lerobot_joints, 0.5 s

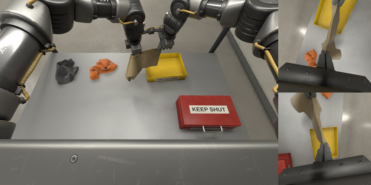R joints 92 14 -106 66 -60 0 40, 692 -118 291, 28 16 -95, 92 22 31, 2. L joints 97 -3 -117 67 -60 -1 85, 658 21 291, 32 -1 -95, -92 -22 -31, 2. Torso joints 924. Base. Head 0 61. Camera 116 0 802, 48 0 -87, 0 -100 0
{"right_j1.pos": 91.6, "right_j2.pos": 13.6, "right_j3.pos": -105.7, "right_j4.pos": 65.7, "right_j5.pos": -59.5, "right_j6.pos": -0.1, "right_j7.pos": 39.8, "right_grip.pos": 2, "left_j1.pos": 96.9, "left_j2.pos": -3.4, "left_j3.pos": -117.4, "left_j4.pos": 66.5, "left_j5.pos": -60.1, "left_j6.pos": -0.7, "left_j7.pos": 85.4, "left_grip.pos": 2, "t1.pos": 924.1, "forward.pos": 0.0, "left.pos": 0.0, "turn_left.pos": 0.0, "pan.pos": 0.1, "tilt.pos": 61.0}

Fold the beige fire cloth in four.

{"right_j1.pos": 91.6, "right_j2.pos": 13.6, "right_j3.pos": -105.7, "right_j4.pos": 65.7, "right_j5.pos": -59.5, "right_j6.pos": -0.1, "right_j7.pos": 39.8, "right_grip.pos": 0, "left_j1.pos": 96.9, "left_j2.pos": -3.4, "left_j3.pos": -117.4, "left_j4.pos": 66.5, "left_j5.pos": -60.1, "left_j6.pos": -0.7, "left_j7.pos": 85.4, "left_grip.pos": 0, "t1.pos": 924.1, "forward.pos": 0.1, "left.pos": 0.0, "turn_left.pos": 0.0, "pan.pos": 0.0, "tilt.pos": 61.0}
